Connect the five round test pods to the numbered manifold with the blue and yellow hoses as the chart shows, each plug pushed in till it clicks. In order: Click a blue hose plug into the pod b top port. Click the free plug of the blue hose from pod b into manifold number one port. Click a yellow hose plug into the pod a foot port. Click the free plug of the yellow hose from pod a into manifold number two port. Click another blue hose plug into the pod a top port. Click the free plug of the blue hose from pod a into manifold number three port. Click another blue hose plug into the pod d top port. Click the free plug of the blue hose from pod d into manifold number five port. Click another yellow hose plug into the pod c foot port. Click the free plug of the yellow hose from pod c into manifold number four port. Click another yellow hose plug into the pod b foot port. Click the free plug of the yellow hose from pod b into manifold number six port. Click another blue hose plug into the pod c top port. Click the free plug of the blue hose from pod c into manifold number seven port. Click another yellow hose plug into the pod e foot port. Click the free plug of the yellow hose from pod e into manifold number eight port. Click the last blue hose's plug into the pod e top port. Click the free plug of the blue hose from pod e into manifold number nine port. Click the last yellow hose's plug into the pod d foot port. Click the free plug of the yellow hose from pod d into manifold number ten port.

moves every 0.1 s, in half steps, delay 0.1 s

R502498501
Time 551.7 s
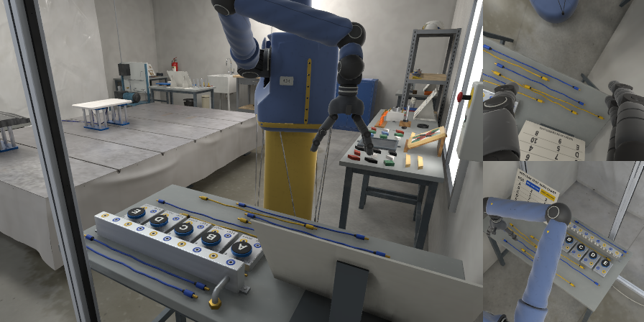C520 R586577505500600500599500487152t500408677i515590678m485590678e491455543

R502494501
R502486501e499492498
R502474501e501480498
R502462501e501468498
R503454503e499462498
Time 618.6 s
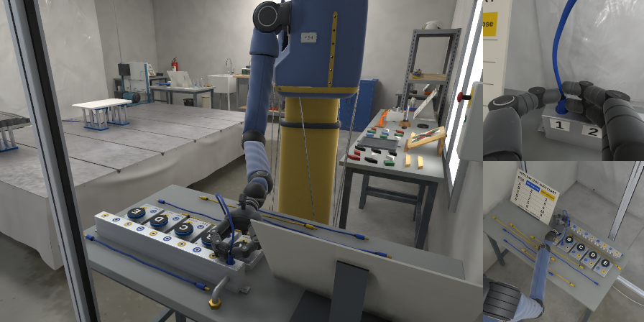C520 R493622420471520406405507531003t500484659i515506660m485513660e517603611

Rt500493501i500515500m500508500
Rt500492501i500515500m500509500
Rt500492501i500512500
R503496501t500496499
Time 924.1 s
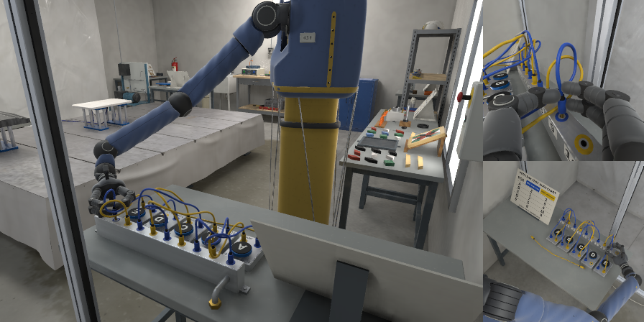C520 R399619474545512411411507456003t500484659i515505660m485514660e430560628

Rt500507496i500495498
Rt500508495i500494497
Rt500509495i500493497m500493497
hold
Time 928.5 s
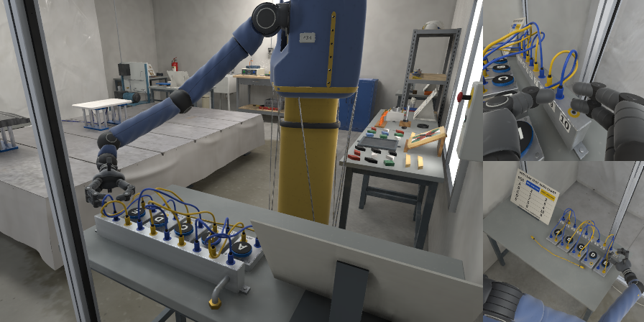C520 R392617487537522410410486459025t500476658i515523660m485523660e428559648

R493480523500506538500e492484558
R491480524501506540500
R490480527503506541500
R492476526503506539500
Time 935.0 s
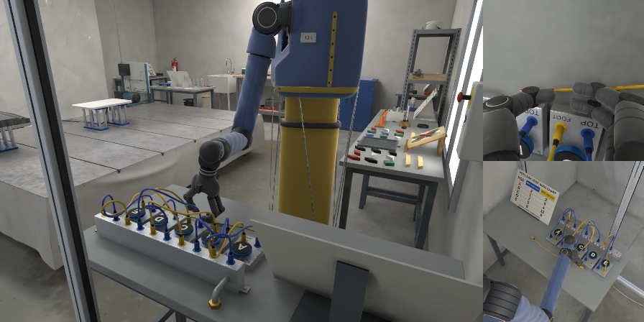C520 R464645506482598511585521452025t500476658i515523660m485523660e502602625

R509508514
R517502526
R520498533
R520496533
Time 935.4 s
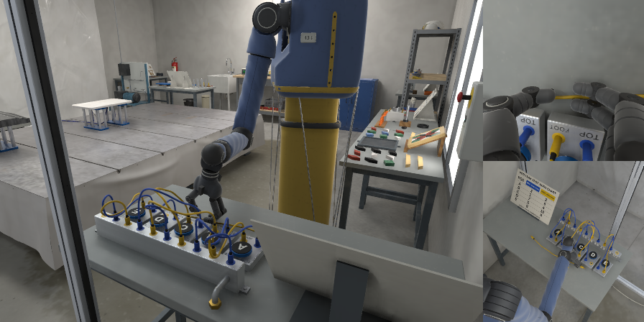C520 R467646510482598511585521452025t500476658i515523660m485523660e503603629

R520498533
R519496530
R513488521
R505476509
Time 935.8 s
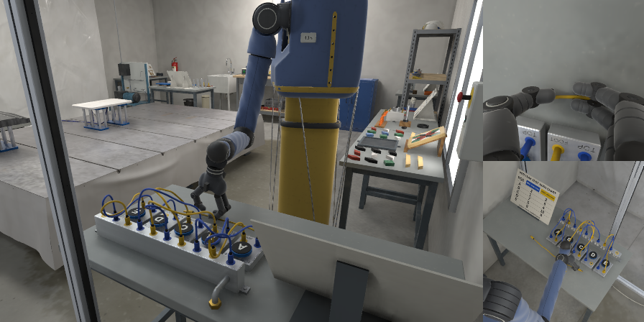C520 R470646516482598511585521452025t500476658i515523660m485523660e505604635

R503464501
R500456500e490498489
R495464504500504500500e489498493
R488474508498508501500e495498497
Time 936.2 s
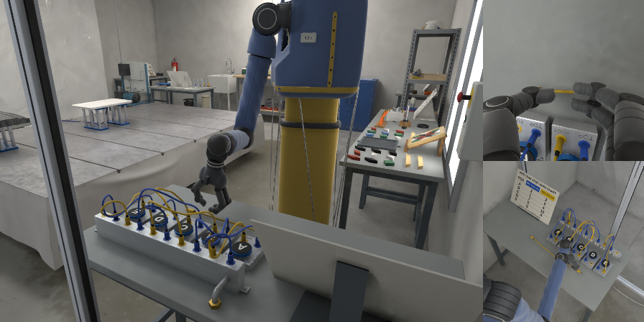C520 R469638516482598510585521451025t500476658i515523660m485523660e503604634

R489486510496520499500
R492490507494530500500
R496494506494536500500
R496494506491536499500
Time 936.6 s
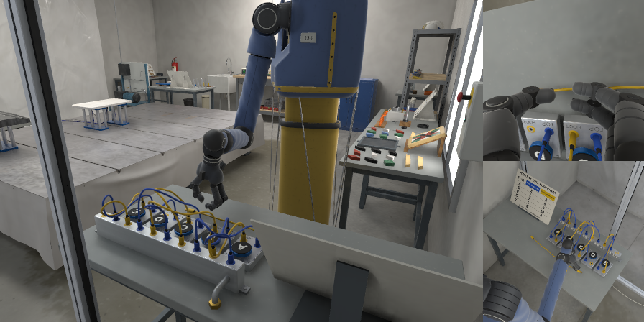C520 R467637517484598510574518435025t500476658i515523660m485523660e504604635

R496494506491538499500
R496492506491538499500
R495494504493538498500
R496494506493536498500
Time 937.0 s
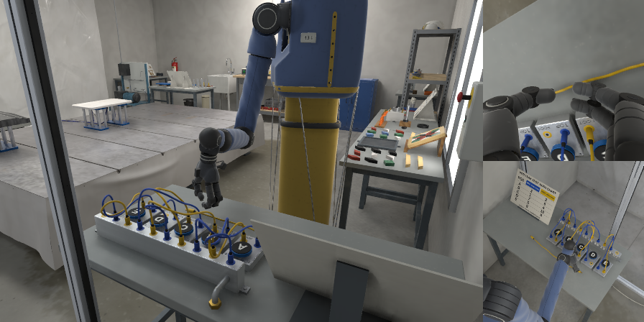C520 R466636518488599507554512416025t500476658i515523660m485523660e505604635

R494496506494536500500
R494496506494538500500
R494496506495538497500
R496494506494538496500
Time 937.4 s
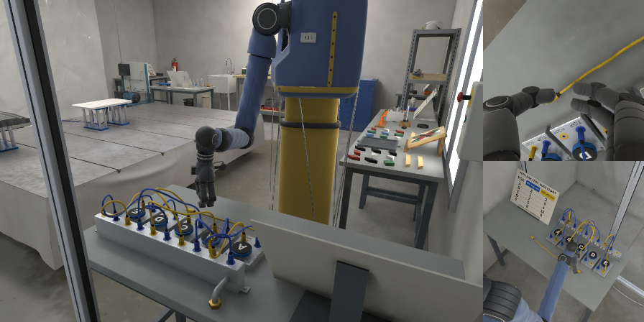C520 R464636519492599506529508405025t500476658i515523660m485523660e505604636

R495496504495536497500
R495496504495536497500
R494496506495538497500
R496498506495538497500
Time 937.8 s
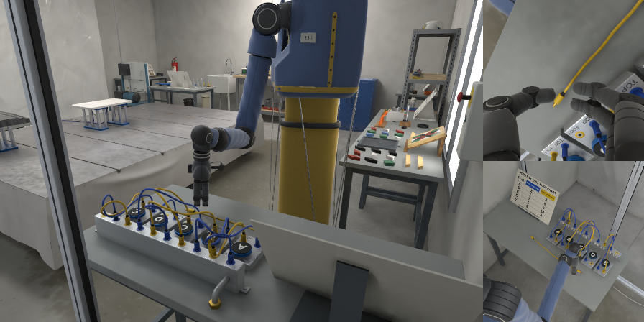C520 R463635520496600503503503400025t500476658i515523660m485523660e506604636

R494498506497538497500e496500499
R494498506497538497500e495500497
R494498506497536497500e499500496
R496500506497536497500e503500497
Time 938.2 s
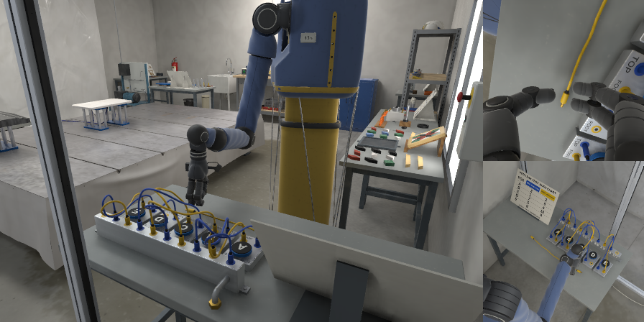C520 R461636521499600501476501403025t500476658i515523660m485523660e506604636

R494500506497526497500
R492500507499516498500
hold
hold
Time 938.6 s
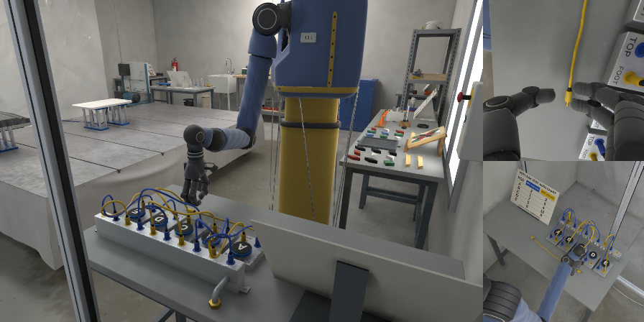C520 R460636521501600501463501407025t500476658i515523660m485523660e506604636

hold
R497508497500504500500
R493518492500506500500
R492524490498506501500
R492524490498506501500
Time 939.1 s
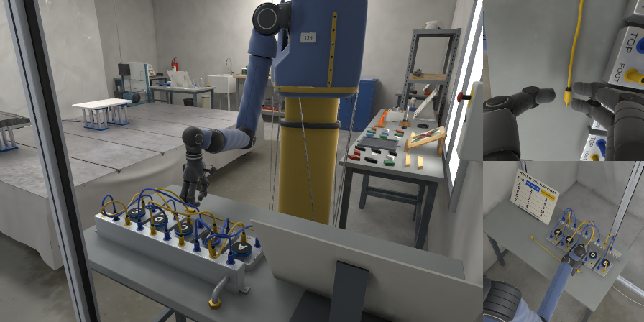C520 R458639520501600501460501408025t500476658i515523660m485523660e507605634

R496528495
R500532500
R503528503501500502500
R503518501
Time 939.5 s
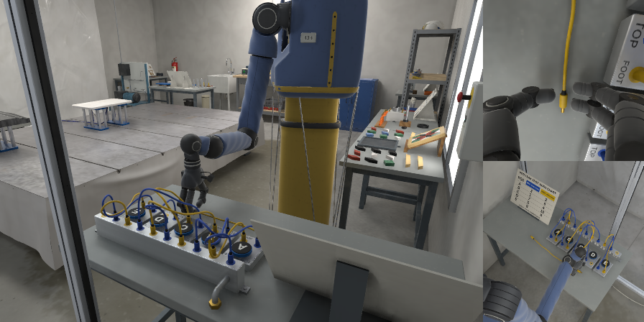C520 R457646519501600500458501409025t500476658i515523660m485523660e510605633

R503508501
R503500501
hold
hold
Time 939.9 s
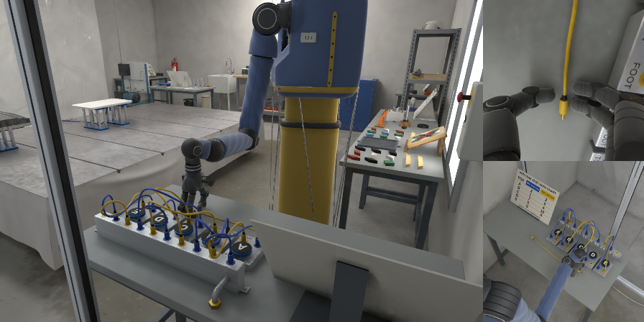C520 R457648519501600501458501409025t500476658i515523660m485523660e510605633

Rt500504500i500496500m500496500
Rt500505500m500495500
Ri500496500
Rt500503500i500496500m500495500
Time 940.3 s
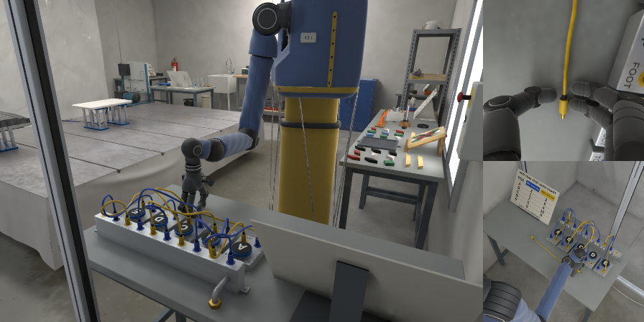C520 R457648519500600501458501409017t500480658i515520660m485519660e510605633

Rt500503500i500496500m500495500
Rt500503500i500496500m500495500
Rt500503500i500496500m500495500
Rt500504500i500496500m500495500
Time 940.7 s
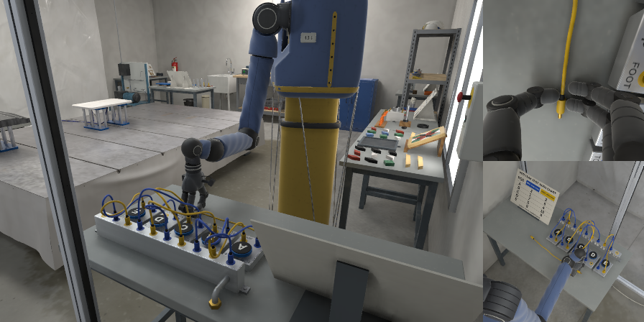C520 R457648519500600501458501409009t500483659i515515660m485514660e510605633

Rt500499500i500496501m500501500
Ri500496501
Ri500495500m500501499
Rt500501500i500498500m500499500
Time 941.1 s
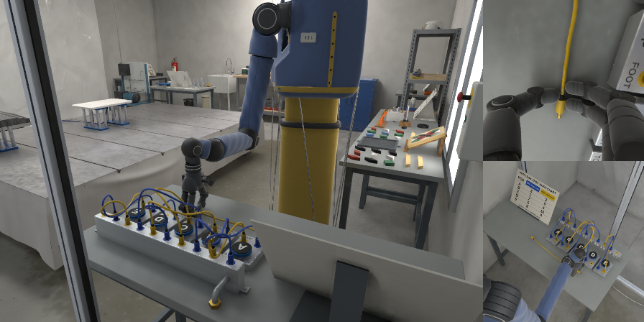C520 R457648519500600501458501409008t500482659i515510660m485514660e510605633

Rt500504499i500499499m500497499
Rt500505497i500498498m500496498
R501496502t500505498m500496498
R501484504498500501500
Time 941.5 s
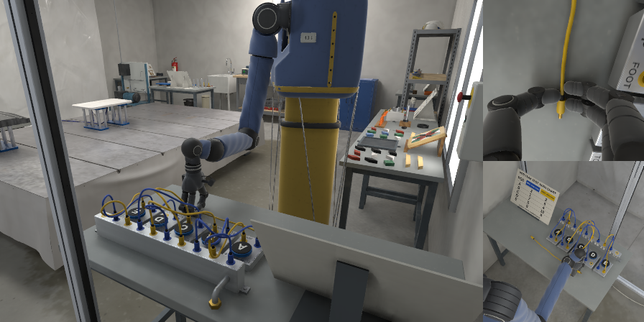C520 R457648519500600501458501409005t500484658i515509659m485513660e510605633

R503472503497502503500
R505462509489506510500
R507456515481512519500
R512458521474516524500t500504498m500495498
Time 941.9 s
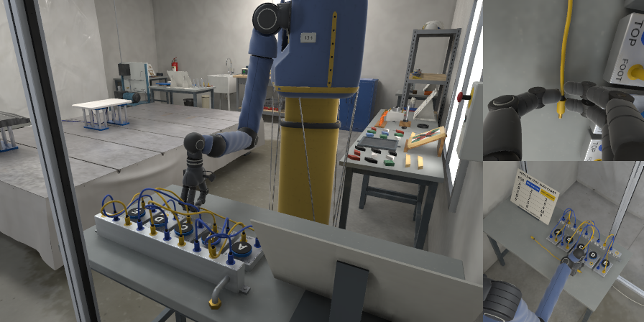C520 R458641520493600493455491411004t500485658i515509659m485513660e509605641

R512460523472516522500i500497499
R513466525470514523500t500502499i500498499m500497499
R514468529470516523500
R513472533469516521500t500503499
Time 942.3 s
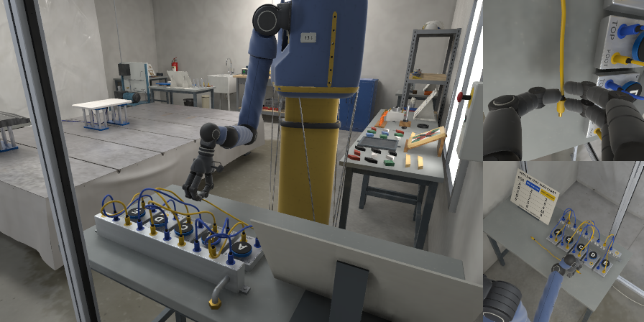C520 R460634525476594475449466421003t500485658i515509660m485512660e508604660

R515476537468516519500
R519480538468516517500e579496583
R520480540465516516500e623498576
R522482541465516514500e652492580
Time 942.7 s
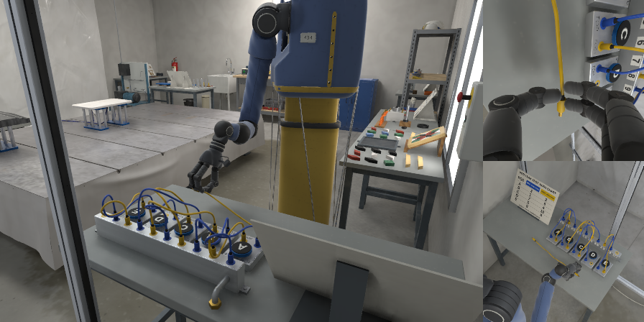C520 R462630532462582458445443438003t500485659i515509660m485513660e520602678

R519482544465516514500
R520486546464514512500
R519488549461514511500
R514484548460512507500
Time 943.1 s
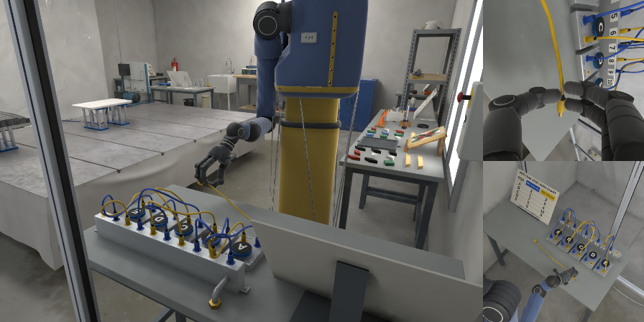C520 R465626540451567444445426461003t500485659i515509660m485513660e541596697

R511482545459512503500
R500482530460512501500
R484482510461510498500
R471488489461510496500
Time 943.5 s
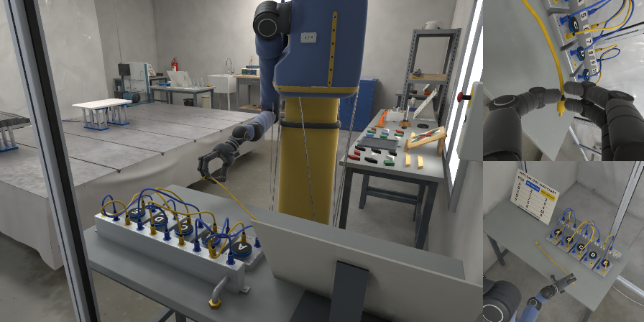C520 R465621546445549432443419487003t500485659i515509660m485513660e545589711

R465494472461508492500
R466498463463508489500
R468498460462508488500
R467500458463506485500
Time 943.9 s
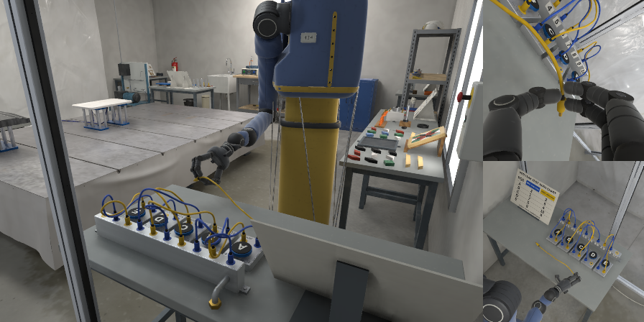C520 R457621539444534425437424513003t500485659i515509659m485513660e542590709

R469500458464504483500e469516472
R467500458466506482500e472518467
R467502458468506479500e479520463
R468504456467504477500
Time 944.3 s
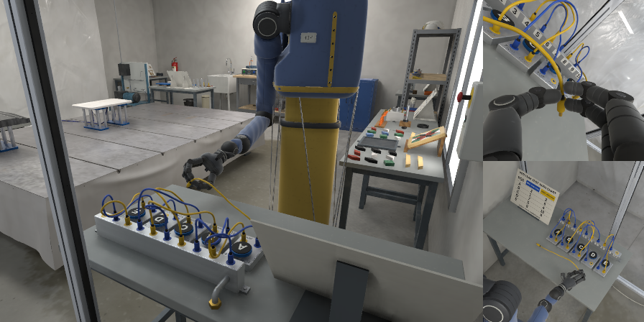C520 R450621530444523420428439533003t500485659i515509659m485513660e537594702

R470504455468504475500
R469504458470504474500
R471504457472504474500m500496499
R470504455471504472500
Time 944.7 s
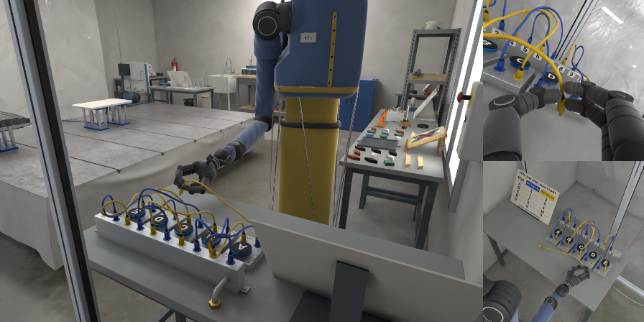C520 R443622521446515417420462546003t500485659i515509659m485513660e535598692

R470506455473502471500
R472506455475502470500
R471506457475504470500
R471508453479502475500
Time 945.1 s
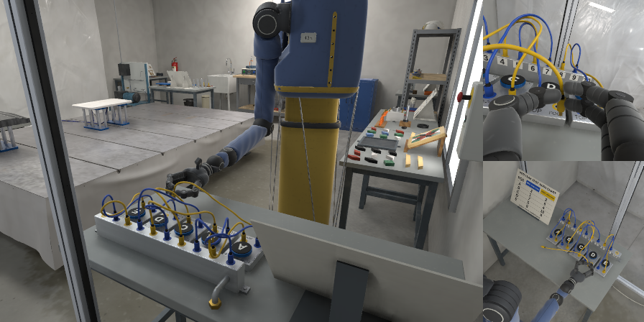C520 R437624511447511416415489552003t500485659i515509659m485512661e534602680

R469508453485502482500
R474504460492500488500
R485502474
R492500490
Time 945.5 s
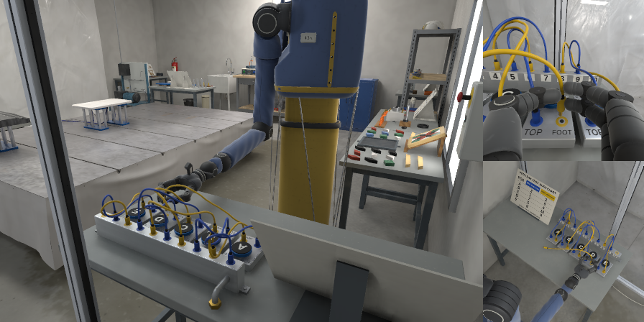C520 R431626503447510416415501553003t500485659i515509659m485512661e531605671

hold
hold
hold
hold
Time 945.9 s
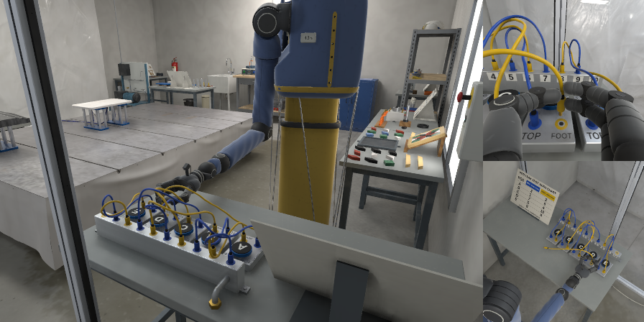C520 R431626502447510416415501553003t500485659i515509659m485512661e530605670

hold
R504500507502500499500
R506504511506500498500
R507506515506500498500
R506504513506500498500
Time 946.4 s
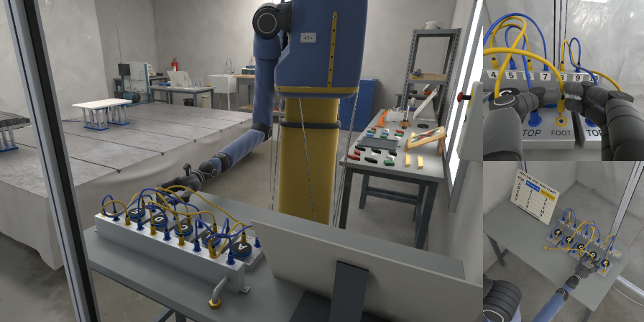C520 R431627503448513416415500553003t500485659i515509659m485512661e531604672

R504506507
R499506498
R498506494
R499504496
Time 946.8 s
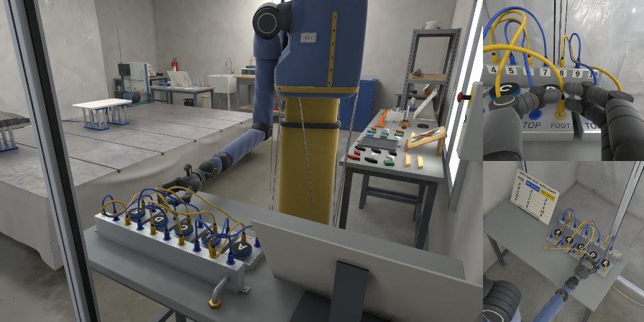C520 R431629504448515416415500553003t500485659i515509659m485512661e531604672

R499504498
R499504498
R502504499
R503506501
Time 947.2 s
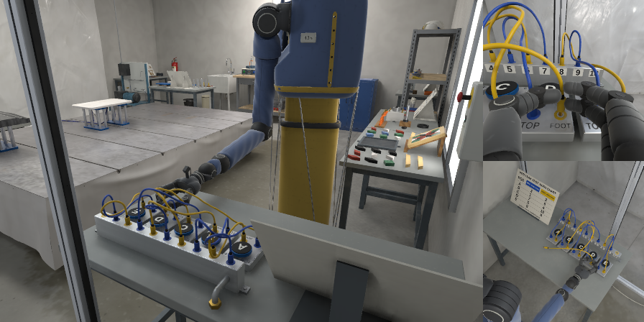C520 R431630503448515416415500553003t500485659i515509659m485512661e530605671

hold
hold
hold
R503506503
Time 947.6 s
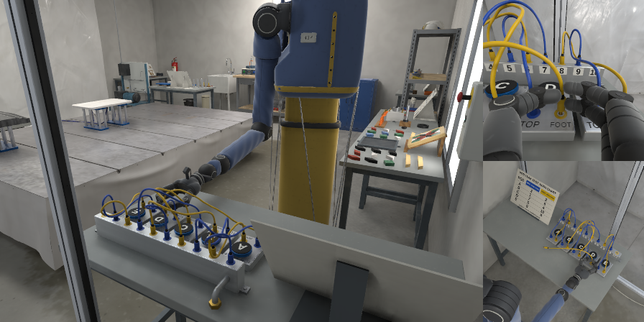C520 R431631503448514416415500553003t500485659i515509659m485512661e530605671

R504510505
R503514503
R500512500i500498500e491500499
R503514503e492500501
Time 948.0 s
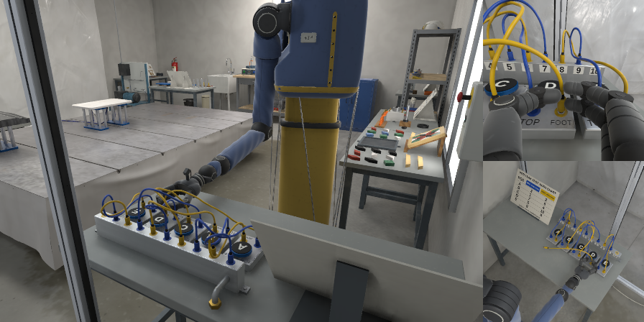C520 R431632503448514416415500553003t500485659i515509659m485512661e530605670

R504518507
R504522507
R501524504
R501520502
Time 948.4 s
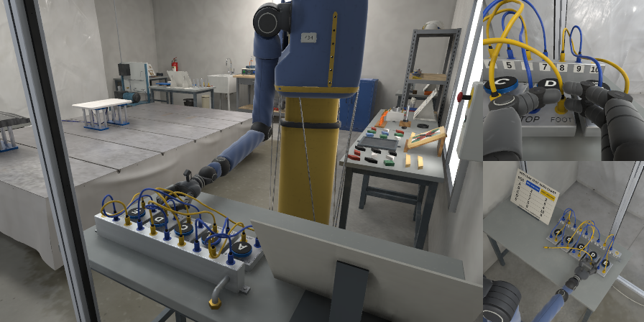C520 R431634503448514416415500553003t500485659i515508660m485512661e530605670

R501518504
R501510504
R503500503
R503496501
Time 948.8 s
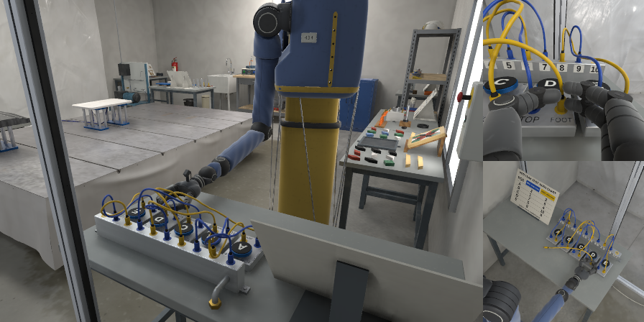C520 R431634503448514416415500553003t500485659i515508660m485512661e530605671

hold
R503498501
R503502503
hold
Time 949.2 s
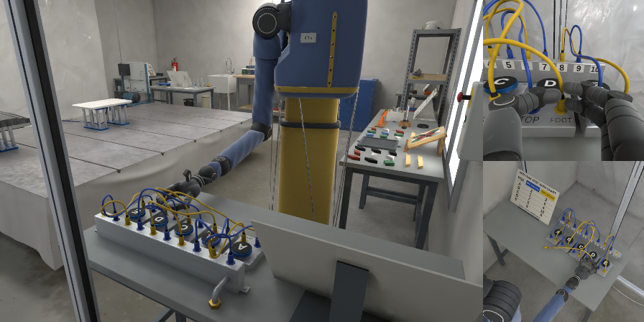C520 R431634503448514416415500553003t500485659i515508660m485512661e530605671

hold
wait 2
Ri500500499m500498498
R503500503t500498499i500506500m500503499
Rt500493500i500512501m500508500
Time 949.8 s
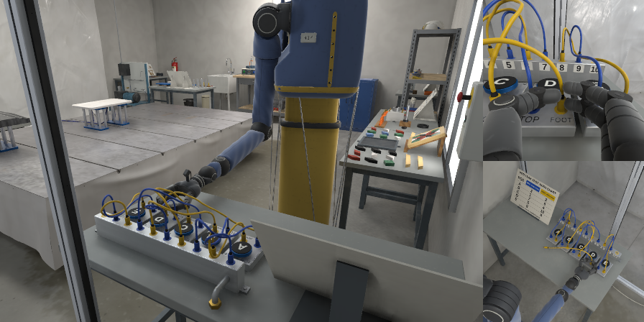C520 R431634503448514416415500553003t500485659i515508659m485512660e530605671

R504500505t500491500i500513501m500510500
Rt500491500
R507496508t500493501i500505500
R514492516
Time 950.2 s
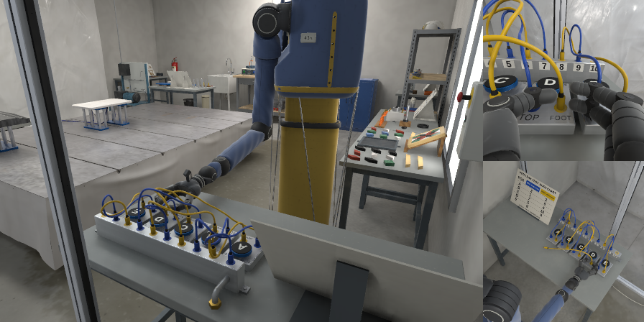C520 R431634504448515416415500553022t500477658i515521660m485522660e530604672

R524488528502500499500t500499501
R537478540507502496500t500502500
R546472548516502490500
R545470540522500484500
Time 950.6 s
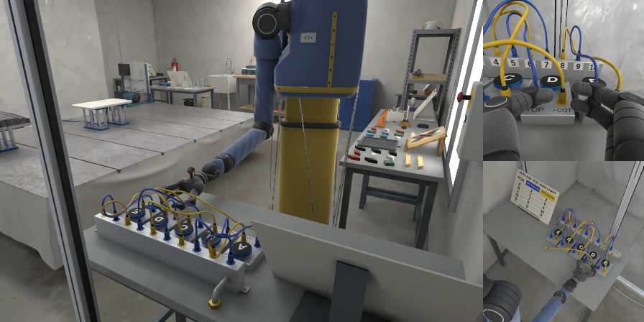C520 R437632510448519417415500553025t500475659i515522660m485522660e537603679

R539472527529500480500e503492522
R536472513530502477500e494498502
R538468506531502475500e494504487
R543466502531502475500
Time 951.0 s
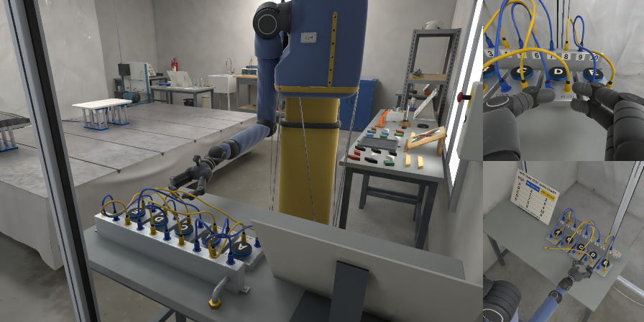C520 R445627516451542423416501554024t500476659i515522660m485523660e538602681

R544462500531502475500
R548462492531502475500
R551460483531504475500
R557462470531504473500e462518412
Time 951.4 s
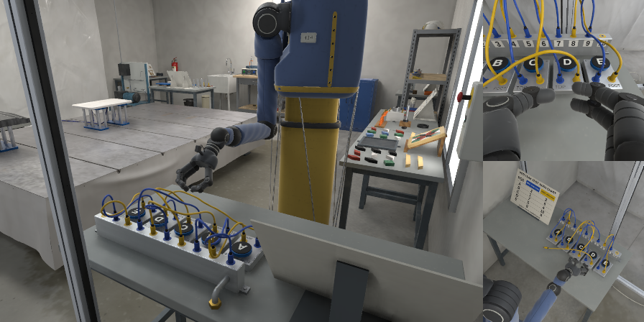C520 R454620516460565436417504556024t500476659i515522660m485523660e537605670

R562464460528506471500e424514412
R571466455528508469500e387506416
R583468451525510468500
R586472450524512471500
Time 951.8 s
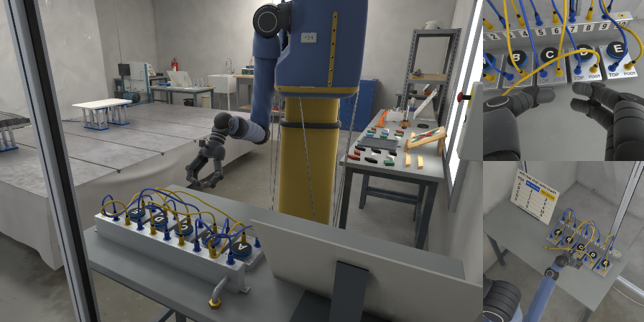C520 R468615509472583452422509561024t500476659i515522660m485523660e515605656

R595472443520514472500
R597476437518520473500
R597482437514524474500
R597486437513526477500e499494386
